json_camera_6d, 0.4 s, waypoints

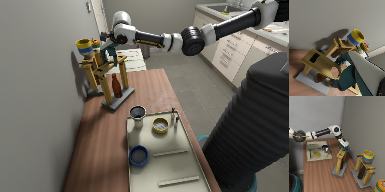R -181 -179 705, 5 75 66, -86 -30 41, 46, tips 15 16 124, 23 77 125, 6 77 125, -10 43 56, -22 42 51. Base. Camera 619, -3 -72 -69
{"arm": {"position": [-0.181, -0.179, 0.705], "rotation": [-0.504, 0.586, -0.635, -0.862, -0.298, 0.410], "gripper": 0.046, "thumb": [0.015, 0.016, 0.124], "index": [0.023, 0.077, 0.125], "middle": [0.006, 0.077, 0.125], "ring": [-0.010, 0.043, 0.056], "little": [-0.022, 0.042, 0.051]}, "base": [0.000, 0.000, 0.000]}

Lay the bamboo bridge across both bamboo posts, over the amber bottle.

{"arm": {"position": [-0.181, -0.174, 0.710], "rotation": [-0.505, 0.593, -0.627, -0.863, -0.325, 0.388], "gripper": 0.032, "thumb": [0.019, 0.060, 0.109], "index": [0.021, 0.053, 0.120], "middle": [0.005, 0.053, 0.117], "ring": [-0.010, 0.043, 0.056], "little": [-0.022, 0.042, 0.051]}, "base": [0.000, 0.000, 0.000]}
